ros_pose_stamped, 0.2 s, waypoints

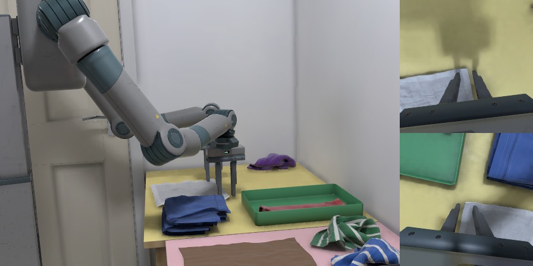R 571 -77 782, 0 0 -100, -99 16 0, 36. L 604 138 781, 0 0 -100, 99 -16 0, 36. Base. Camera 6 -1509 1267, 31 93 -17, 94 -32 -5
right_pose: {position: {x: 0.5711, y: -0.0771, z: 0.7817}, orientation: {x: 0.648, y: -0.761, z: -0.001, w: 0.000}}
right_gripper: {position: 0.0364}
left_pose: {position: {x: 0.6041, y: 0.1375, z: 0.7808}, orientation: {x: -0.761, y: -0.649, z: 0.001, w: 0.002}}
left_gripper: {position: 0.0355}
base: {forward: 0.0000, left: 0.0000, turn_left: 0.000}

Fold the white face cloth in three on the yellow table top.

right_pose: {position: {x: 0.5702, y: -0.0763, z: 0.7827}, orientation: {x: 0.648, y: -0.761, z: -0.001, w: 0.001}}
left_pose: {position: {x: 0.6041, y: 0.1376, z: 0.7809}, orientation: {x: -0.761, y: -0.649, z: 0.001, w: 0.002}}
base: {forward: 0.0001, left: 0.0000, turn_left: 0.000}
